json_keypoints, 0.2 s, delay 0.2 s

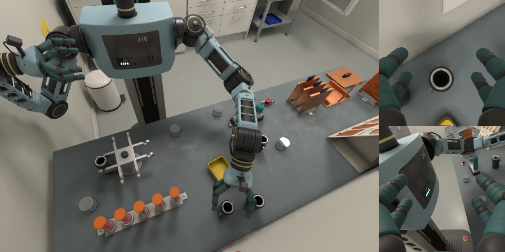R 225 -174 1187, -18 97 -16, 95 13 -29, 85, tips 19 -51 131, 19 51 131, -19 51 131, -19 -51 131. L 698 213 939, 64 -29 -71, -43 -90 -1, 85, tips 19 51 131, 19 -50 131, -19 -51 131, -19 51 131. Base. Camera 770 40 1541, -54 16 -82, 23 97 4
{"right": {"points": [247.0, -290.2, 1206.3, 175.1, -180.8, 1202.6, 274.7, -166.8, 1172.4], "thumb": [18.6, -50.5, 130.9], "index": [18.6, 50.8, 131.2], "middle": [-18.6, 50.8, 131.2], "ring": [-18.6, -50.8, 131.2]}, "left": {"points": [621.7, 248.8, 1024.1, 675.8, 166.1, 938.2, 720.4, 260.8, 938.8], "thumb": [18.6, 50.7, 131.3], "index": [18.6, -50.1, 131.0], "middle": [-18.6, -50.9, 130.9], "ring": [-18.6, 50.6, 131.0]}, "base": [0.0, 0.0, 0.000]}

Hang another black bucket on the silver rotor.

{"right": {"points": [246.9, -290.1, 1206.4, 175.0, -180.6, 1202.6, 274.5, -166.6, 1172.5], "thumb": [18.6, -50.8, 130.8], "index": [18.6, 50.3, 130.6], "middle": [-18.6, 50.3, 130.6], "ring": [-18.6, -50.3, 130.6]}, "left": {"points": [622.3, 249.9, 981.0, 682.1, 177.1, 896.3, 716.7, 250.7, 896.5], "thumb": [18.6, 40.7, 131.4], "index": [18.6, -38.6, 131.2], "middle": [-18.6, -38.4, 131.1], "ring": [-18.6, 38.0, 131.2]}}
